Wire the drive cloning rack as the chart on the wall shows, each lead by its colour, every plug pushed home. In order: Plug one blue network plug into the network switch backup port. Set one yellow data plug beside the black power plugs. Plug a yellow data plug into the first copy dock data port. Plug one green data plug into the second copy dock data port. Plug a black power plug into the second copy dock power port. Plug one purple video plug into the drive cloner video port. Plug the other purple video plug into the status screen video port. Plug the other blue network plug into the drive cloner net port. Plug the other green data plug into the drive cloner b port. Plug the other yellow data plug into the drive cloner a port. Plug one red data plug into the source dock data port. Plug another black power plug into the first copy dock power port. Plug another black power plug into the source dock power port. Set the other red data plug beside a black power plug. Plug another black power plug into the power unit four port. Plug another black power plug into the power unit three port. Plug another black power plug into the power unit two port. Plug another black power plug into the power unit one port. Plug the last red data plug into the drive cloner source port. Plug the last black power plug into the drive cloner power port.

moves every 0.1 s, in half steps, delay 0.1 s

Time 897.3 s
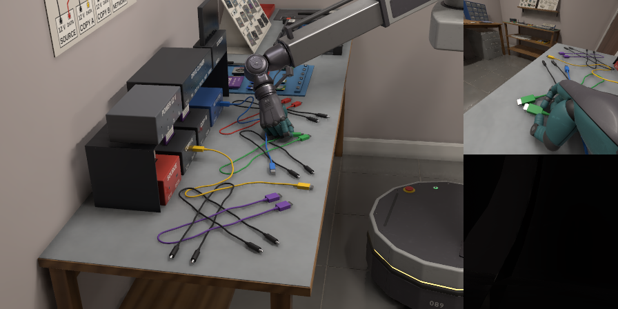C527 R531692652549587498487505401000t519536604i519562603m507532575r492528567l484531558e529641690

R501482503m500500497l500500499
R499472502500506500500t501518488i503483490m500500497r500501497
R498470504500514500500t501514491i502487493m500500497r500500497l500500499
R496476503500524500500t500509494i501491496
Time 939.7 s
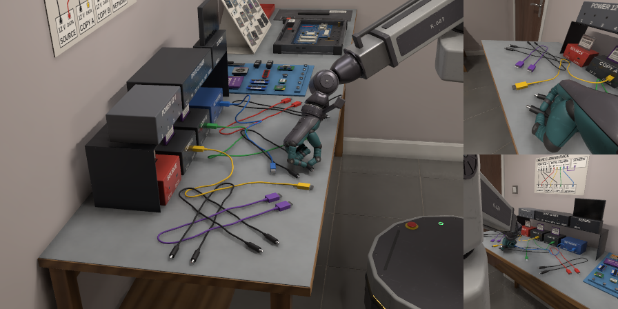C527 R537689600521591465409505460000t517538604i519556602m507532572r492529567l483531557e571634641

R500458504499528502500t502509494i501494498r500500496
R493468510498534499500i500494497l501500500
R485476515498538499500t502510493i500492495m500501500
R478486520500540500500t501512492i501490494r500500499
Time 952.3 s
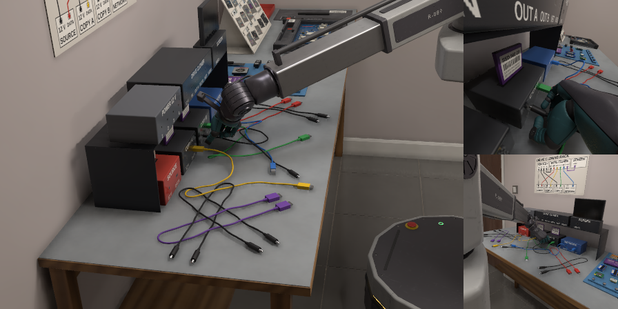C527 R472687642451587507521504598003t518532604i518563605m506536587r491532578l482532570e516636620

Rt500502500i501495499
Rt500503500i500501500
Rt500504500
Rt500504500
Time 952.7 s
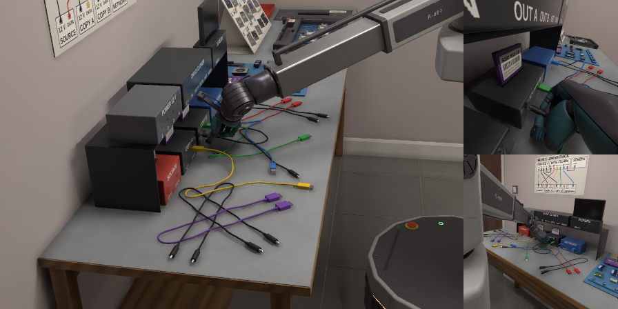C527 R472687642451587507521504598000t517534604i519559604m506536587r491532578l482532570e516636620

hold
Rt501505496i501492496m500499498r500499498l501500499
Rt502512491i503485491m500498496r500499496l501499497
Rt503517487i504481487l502499496
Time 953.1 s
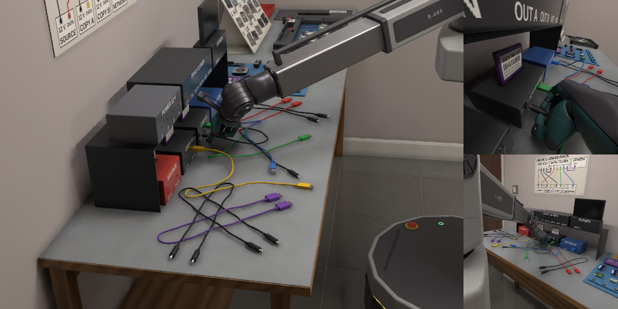C527 R472687642451587507521504598000t517537604i519561604m506536587r491532578l482532570e516636620

Rt502518488m500498496r500499496l502499496
Ri504483488m500498496r500499496l502500496
Rm500498496r500499496l501499496
Rt502518488m501499496r500499496l501499496
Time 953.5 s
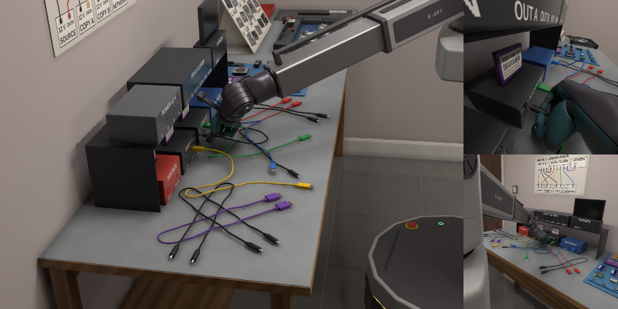C527 R472687642451587507521504598000t518538603i519558603m506534582r491530574l483531565e516636620

Rm501499496r500499496l501499496
Rm500499496r500499496
Rm500499496r500499496
Rm500499496r500499496l500501499
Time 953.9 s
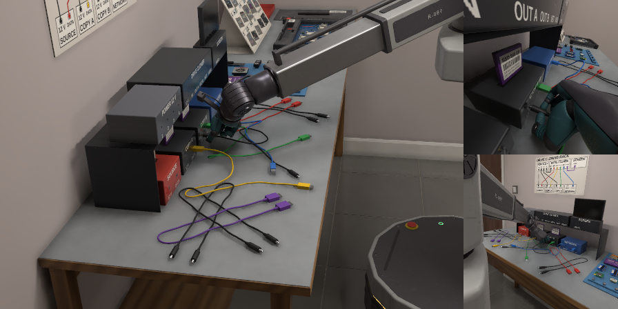C527 R472687642451587507521504598000t518538603i519558603m507532576r492529569l484529560e516636620

hold
Rm500500497r500500496l500501499
R500500500
hold
Rm500501498r500500497l500501499
hold
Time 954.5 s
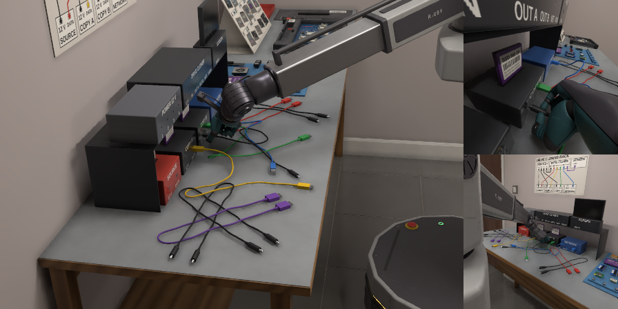C527 R472687642451587507521504598000t518538603i519558603m507532572r492528566l483530557e516636620

R499498502
R496498503
R491498504
R488498505
R486498506
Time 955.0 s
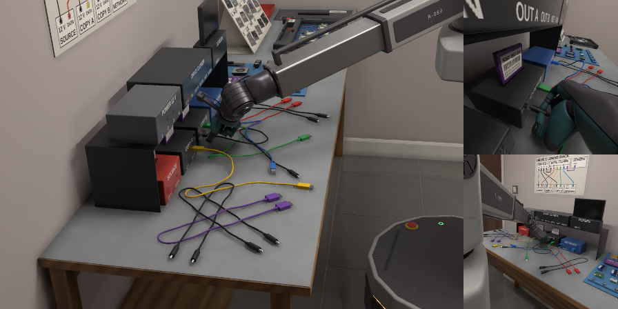C527 R472687642452587507521504598000t517538603i519559603m507532570r492528564l483531556e516636620

R484498505
R481498506
R481498506
R482498504
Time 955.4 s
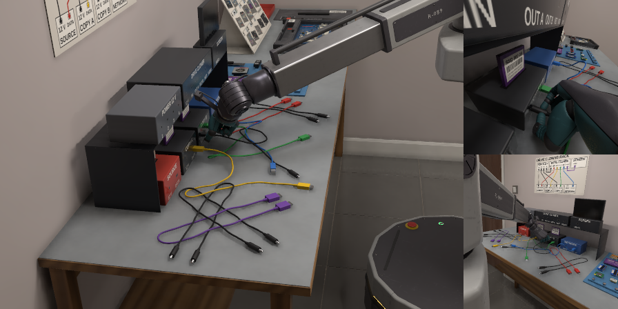C527 R470686642451587507522504598000t516539603i519559603m507532570r492528564l483531556e514636620

R484498505
R486500504
R495500502
R503500499
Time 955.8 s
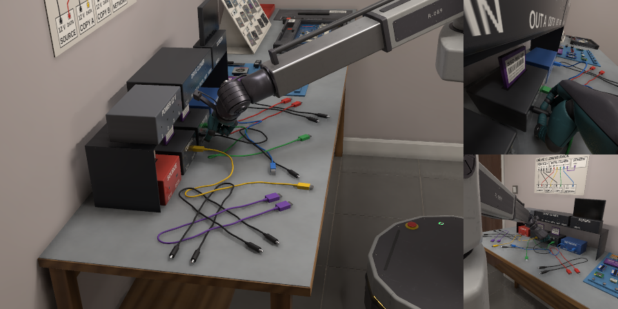C527 R470686642451587507522504598000t514539602i519558603m507532570r492528564l483531556e513636620

hold
R500500500
hold
hold
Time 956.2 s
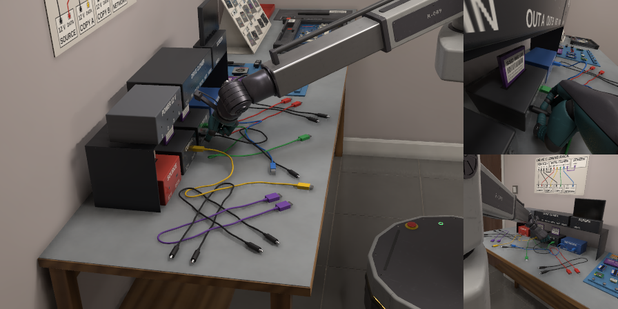C527 R470686642451587507521504598000t515538603i519558603m507532570r492528564l483531556e514636620

Rt503514491i503486491
Rt501505497i501495497
Rt500499500i500501500r500500499
Rr500500499
R499500502t500499500r499500500
Rt500499501i500500499r499500500
Rt500496500i499502500m500500501r500500501l500500501
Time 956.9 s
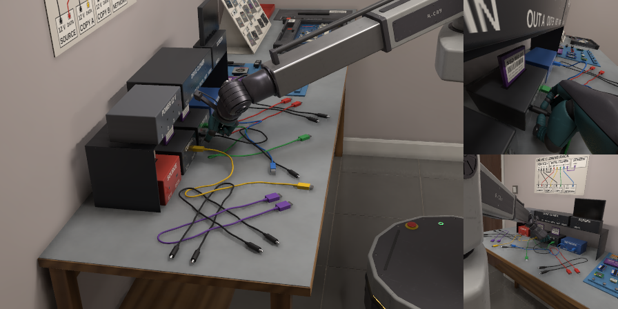C527 R470686642451587507521504598000t515537603i519561604m507532570r492528565l483531556e514636620

Rt501494500i499504501m500501506r500500503l500499504
Rt502494500i499504501m499502510l500499507
Rt502497500m500501507r500502508l500500506
R501498503i500501500m500500507r500502507l500501509
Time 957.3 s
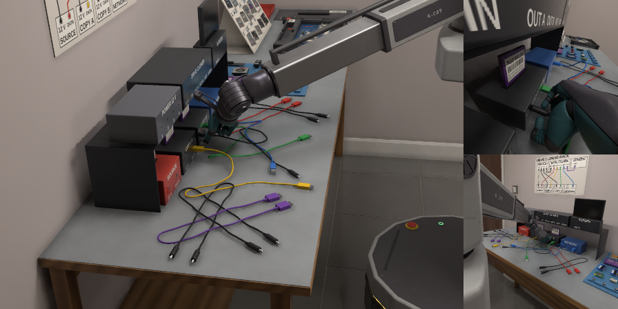C527 R470686642451587507521504598002t516532603i518564604m507533575r492528568l483530559e514636620

R509488500i500499500m500501506r500501505
R521478495r500501503l500501505
R534466491r500501503
R547460489m500501503l500501502
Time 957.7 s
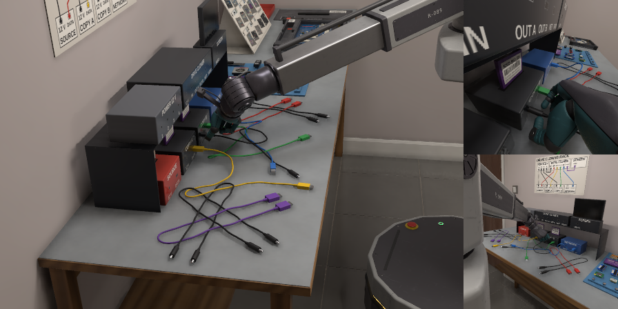C527 R473683641451587507521504598004t517531603i518565605m507534583r492530576l482531567e516634620

R557458487499500502500m500501503l500501502
R559458488l500501502
R550466491m499501502
R538476493
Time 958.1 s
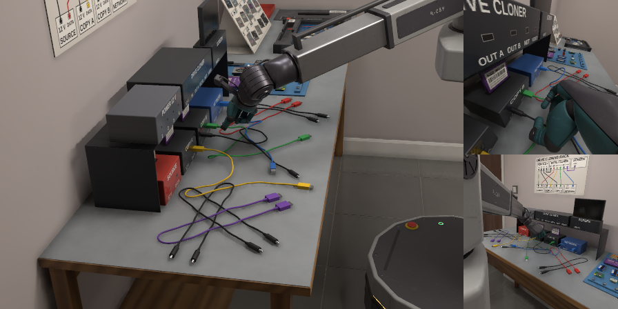C527 R483675639450587506521505598004t517531603i518565605m507535586r492531578l482532569e528626618

R520488497l500500501
Rm500501500
hold
hold
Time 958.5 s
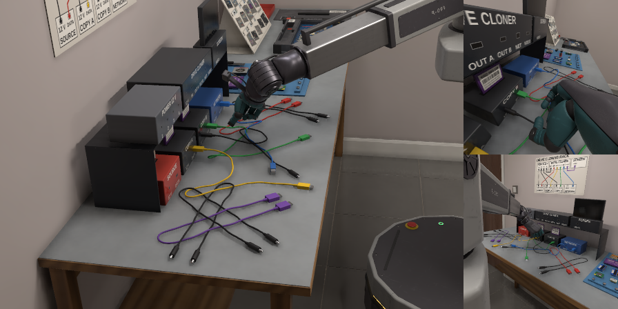C527 R489672638450587506521505598004t517531603i518565605m506536587r492531578l482532570e533623617

B500501500
B498508500
B496519500
B494529500
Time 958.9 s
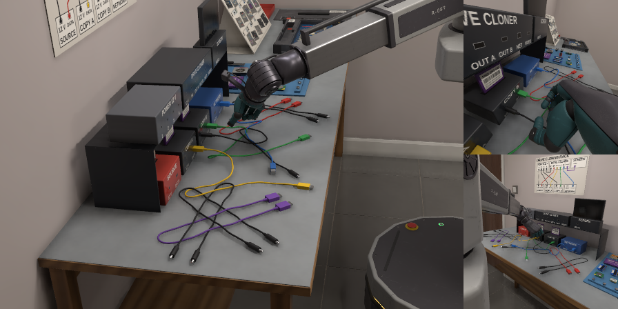C527 R488672636451587506521505598005t517531603i518565605m506536587r492531578l482532570e532623616

B493534500
B493533500
B495525500
B498513500
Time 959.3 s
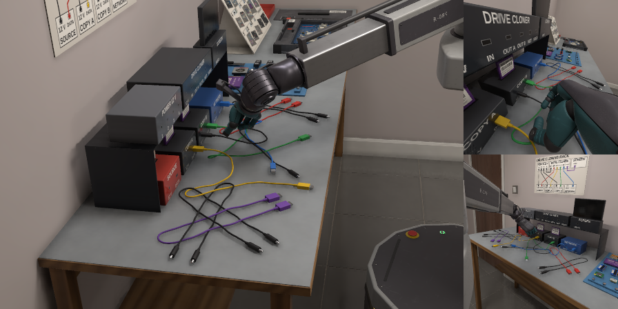C527 R485672623451587506521505598005t517531603i518565605m506536587r492531578l482532570e530623603

hold
hold
hold
hold
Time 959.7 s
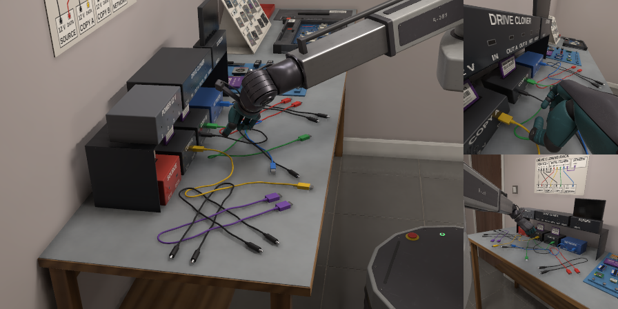C527 R485672621451587506521505598005t517531603i518565605m506536587r492531578l482532570e529623601

hold
hold
hold
R500500500500494500500
R502500496500488500500
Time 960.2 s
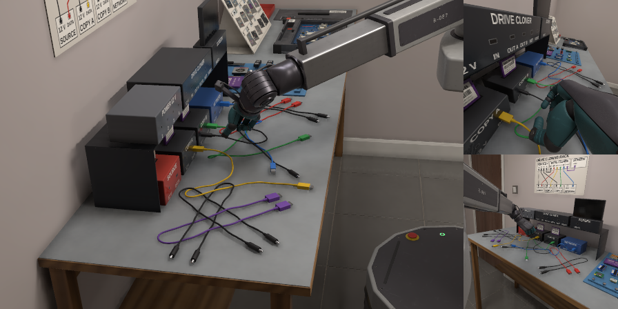C527 R485672620451587506521505598005t517531603i518565605m506536587r492531578l482532570e529623600

R504500493498482499500
R506502489499478497500
R509502487501470498500
R509502484501464498500
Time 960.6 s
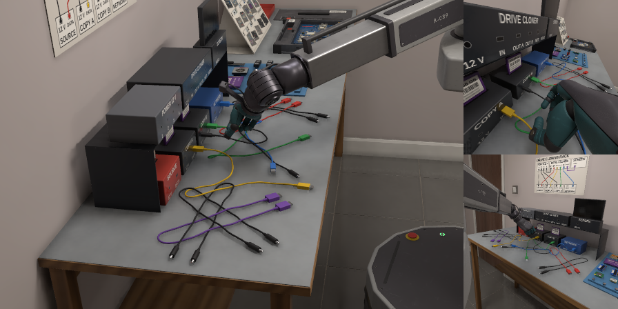C527 R486672618451587500509505599005t517531603i518565605m506536587r492531578l482532570e533623601

R509502484499462497500
R509502482498462499500
R509502482498460499500
R509502482499458497500
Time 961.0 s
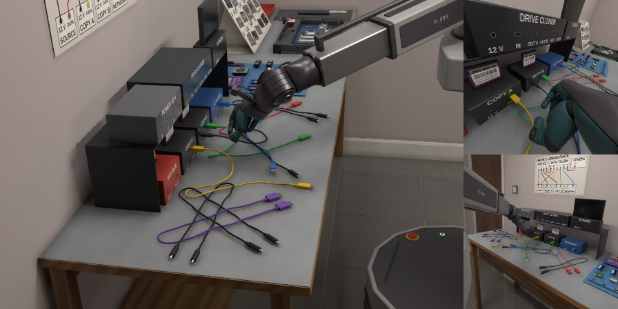C527 R488673614454588488483505598005t517531603i518565605m506536587r492531578l482532570e541623604

R509502482501460498500
R509502482501460498500
R508502481501460498500
R507502483499460497500
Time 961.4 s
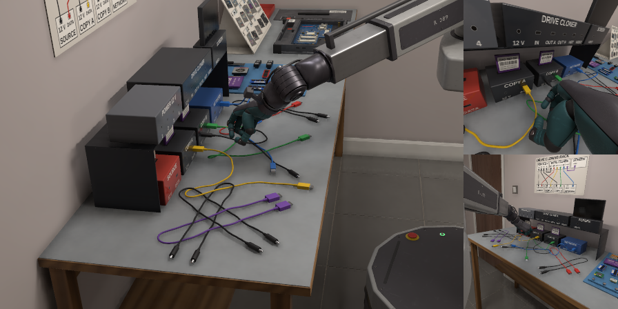C527 R490674609460589477458504591005t517531603i518565605m506536587r492531578l482532570e547623609

R509502484499460497500
R509502484501460498500
R509502482500460500500
R508502481500460500500
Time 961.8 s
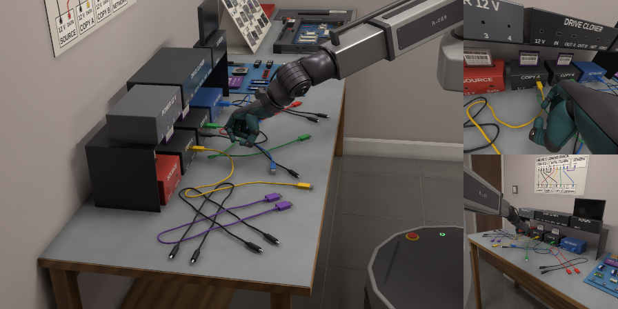C527 R492674605470590467433505574005t517531603i518565605m506536587r492531578l482532570e550623614

R508502481501460498500
R508502481501460498500
R508502481501460498500
R508502481501460498500
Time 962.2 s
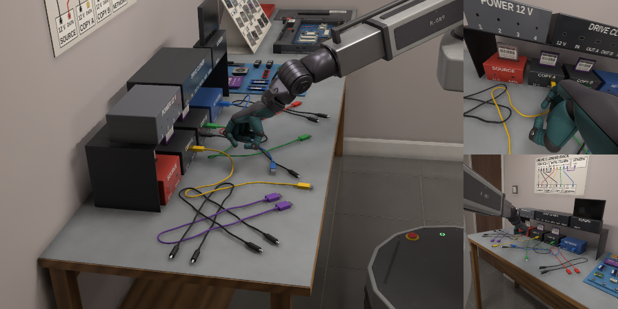C527 R495675600482590461413504549005t517531603i518565605m506536587r492531578l482532570e552623618

R508502481501460498500
R509502482501458498500
R508502481500458500500
R508502481500460500500
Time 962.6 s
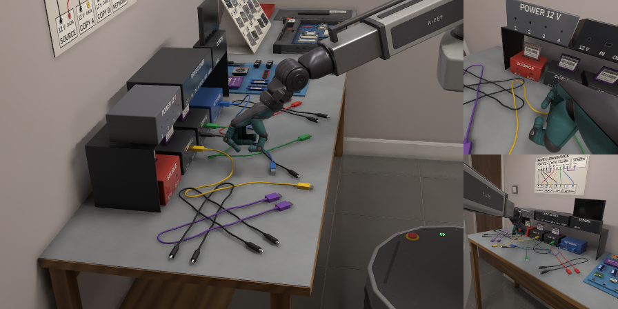C527 R497675596493591460403504525005t517531603i518565605m506536587r492531578l482532570e550623622

R508502481501460498500
R509502480503460499500
R509502480502460501500
R509502480500458500500
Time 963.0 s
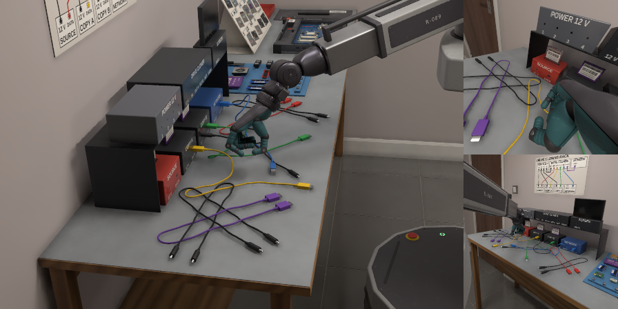C527 R499676591507592462400504492005t517531603i518565605m506536587r492531578l482532570e546623624

R509502480501458498500
R509502480501460498500
R509502480502460501500
R508502481502460501500
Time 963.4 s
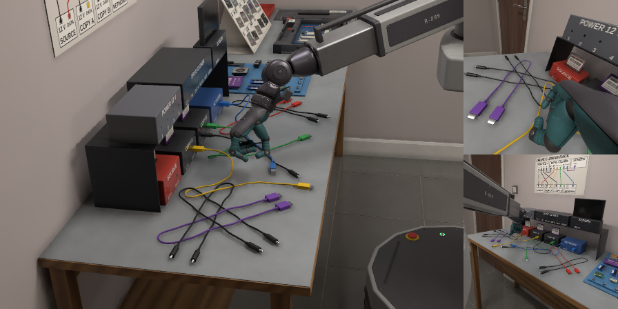C527 R502677586517593467407504464005t517531603i518565605m506536587r492531578l482532570e541624624

R508502481500460500500
R509502480500460500500
R509500480502458501500
R509500480502458501500
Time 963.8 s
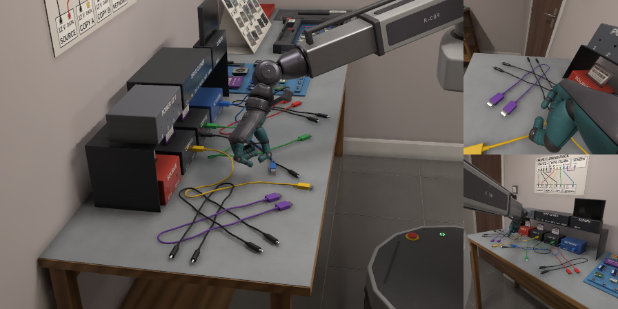C527 R504677582525593474421504439005t517531603i518565605m506536587r492531578l482532570e534624623

R509502480502460501500
R509502480500460500500
R509502480500460500500
R509500480502460501500
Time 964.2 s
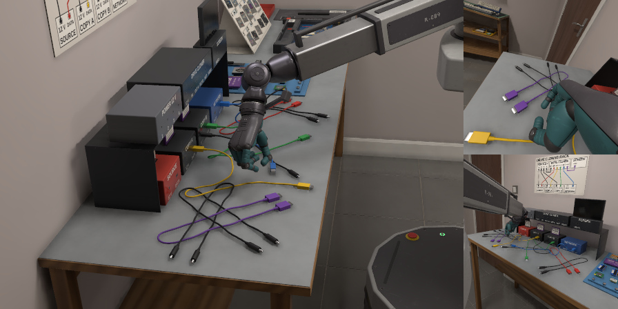C527 R506678577530594484443504418005t517531603i518565605m506536587r492531578l482532570e527625618

R509500480502462501500
R509502480501462503500
R509502480499460502500
R508502481500462500500
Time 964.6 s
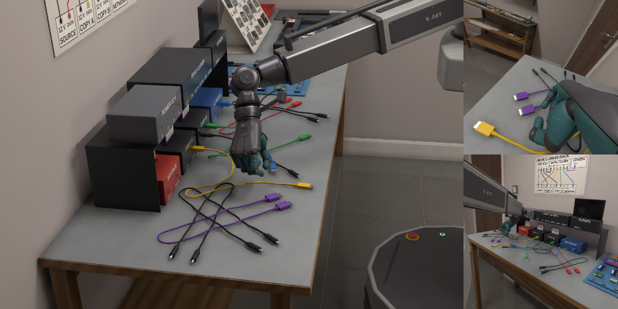C527 R508678573531595494469505405005t517531603i518565605m506536587r492531578l482532570e521625612

R507506483500466500500
R506512485501472503500
R505524491499482502500
R501532498500490500500
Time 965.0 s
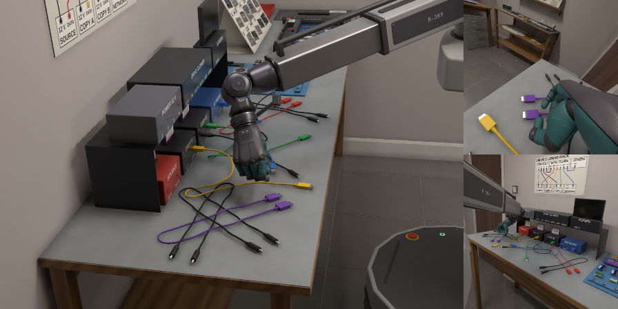C527 R510680569531595502493505400005t517531603i518565605m506536587r492531578l482532570e516626605

R499522502
hold
hold
hold
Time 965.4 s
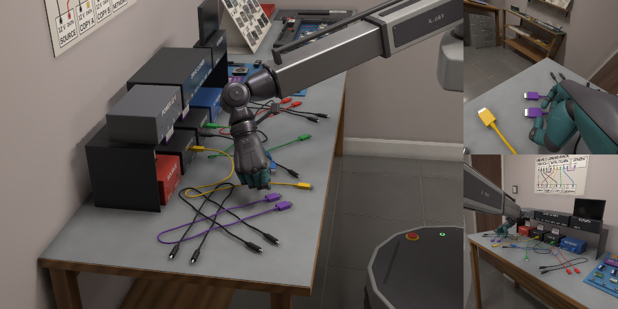C527 R510685569530595504498505400005t517531603i518565605m506536587r492531578l482532570e514630604

R499500502
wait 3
R501502498500502496500t500496501i499504501
R503506495500502491500t500493502i499507501
R503512490499502488500t499491501i499509500
R505514491499504486500
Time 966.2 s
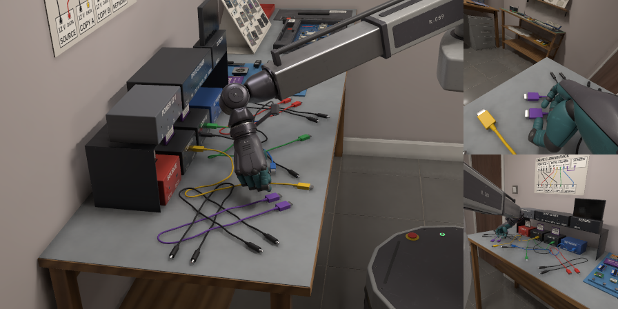C527 R511685568532595504497505400007t517529604i518566605m506536587r492531578l482532570e514631603

R505520491499504486500
R504528493499502490500t500499500i500501500
R502528496498502495500
R500524500
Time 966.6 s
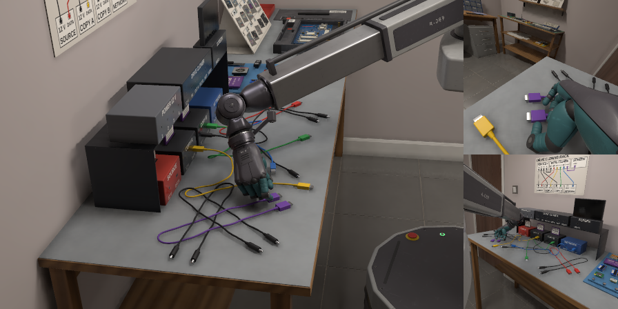C527 R512689566541591503496505400019t517521605i517574605m506537587r492531578l482532570e511637602

R501514503
hold
R500506504
Ri499501502
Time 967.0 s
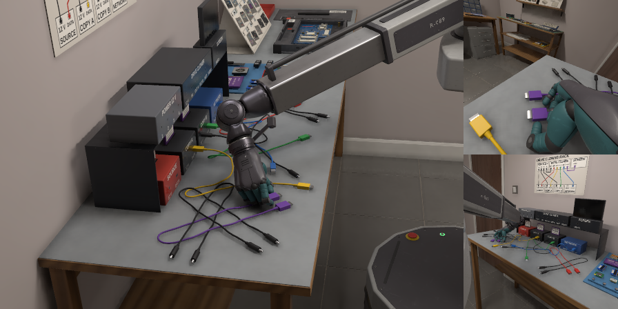C527 R512692565542591501495504400018t517521605i517573604m506537587r492531578l482532570e511640602

Rt500502500i499500502
Rt501505499i500497501
R500504504
Ri500496501
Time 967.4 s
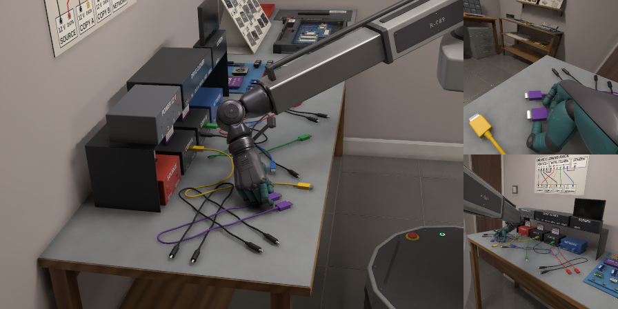C527 R512692565542591501495504400017t517523605i517573604m506537587r492531578l482532570e511640602

Rt500503500
R500506504i500496501
R500508504t500502500
Rt500502500i500496501
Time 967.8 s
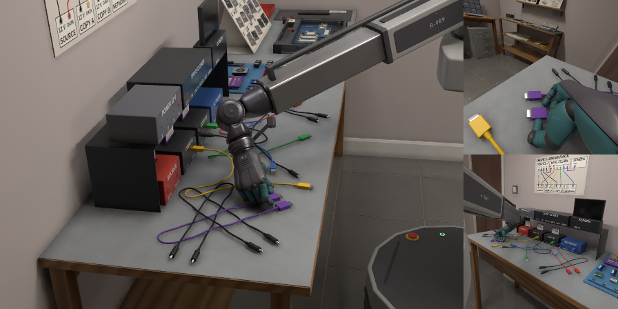C527 R512692565542591501495504400012t517527604i518572605m506537587r492531578l482532570e511640602

Rt500502500
R501508507t500502500i500496500
Rt500502500i500496500
Rt500502500
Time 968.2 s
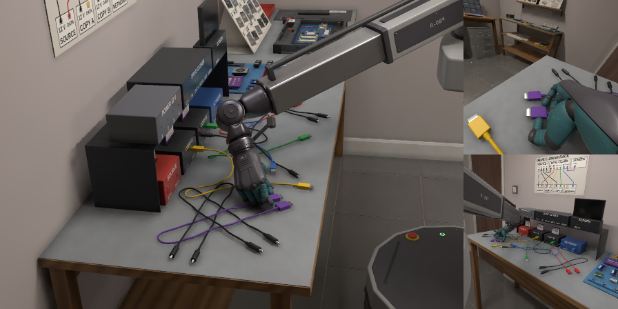C527 R512692565542591501495504400009t517529604i518571605m506537587r492531578l482532570e511640602

hold
R501506507t500502500
R501504507
Ri500496501
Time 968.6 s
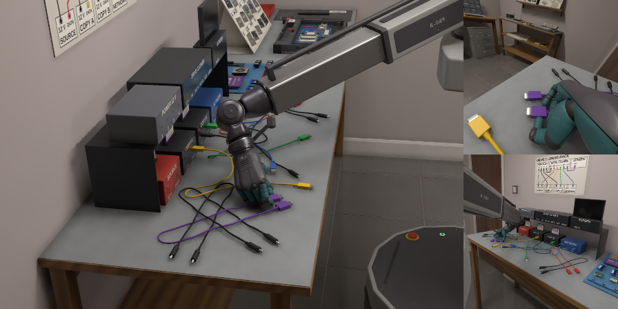C527 R512692565542591501495504400007t517531604i518570605m506537587r492531578l482532570e511640602

Rt500501500
Ri499501501
Rt500498500i499500500
R500498504t501505496i501491496m500499498r500500498l501500499
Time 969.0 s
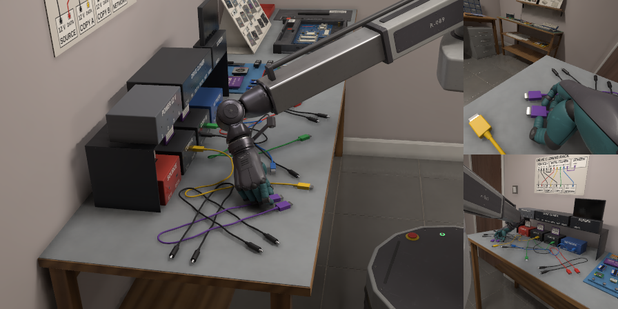C527 R512692565542591501495504400006t517532604i518569605m506537587r492531578l482532570e511639602

R500486504t502513493i503483493m500498496r500499496l501499496
R498472508501504498500t502518490i504480489m500498496l502499496
R497466519501512498500t501513494i502487494m500498496r500499496l502499496
R495468531500522500500t501509496i501492497m500498496r500499496l502500496
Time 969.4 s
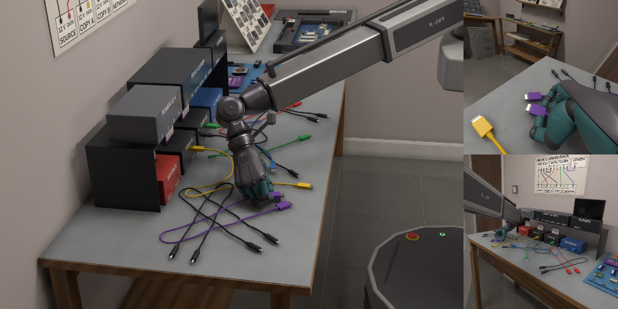C527 R512689566543590501494505400001t518533603i519564603m506535584r492530575l482531567e511637603

R492472541500530500500t500508496i500494498m500499496r500499496l501499496
R491474545500536500500m500499496r500499496l501499496
R491476547500538500500t500507496i501493497m501499496r500499496l500499496
R490476549500538500500m501499496r500499496
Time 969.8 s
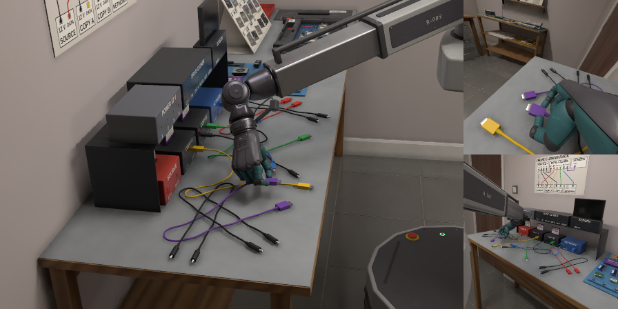C527 R510683573542590493474505404001t518533604i518565604m506533579r492529571l484530562e516631613

R490476549500538500500m500499496r500499496l500500498
R491476550500538500500m500499496r500499496l501501498
R491476550500538500500m500499496r500500496
R491476550498540499500m500500497l500501499
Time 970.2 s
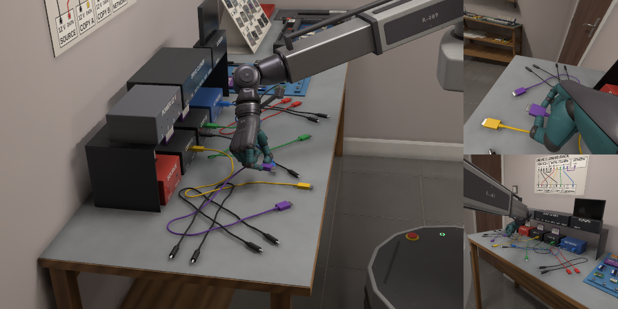C527 R509679581539590483451505413000t518533604i518564604m507532575r492528568l483530559e524627624

R492476548498540499500t501508496i502492496
R491476550500538500500m500501498r499500497
R491476550500538500500
R491476550500538500500t501507497i501493497r500501498l501500500
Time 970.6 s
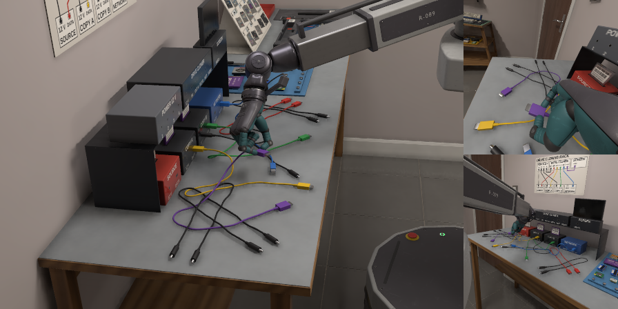C527 R506674591533590471428505431000t518533604i518564604m507532571r492528565l483531557e532622634

R492476548500538500500t501509495i501491495
R491478550500538500500t501508496i501492496
R491478550500540500500t500509495i501491495
R490476549500540500500t501511495i502489495
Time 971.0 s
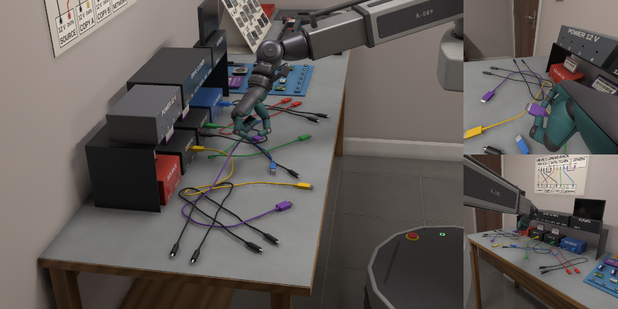C527 R504668602523590462410505457000t518533604i518564603m507532570r492529564l483531556e540618641

R492476548500538500500t501513493i502487493
R492476548500538500500t501515492i503486492
R492478548500538500500t501517490i503485491
R491478550498540499500t501518489i503484490
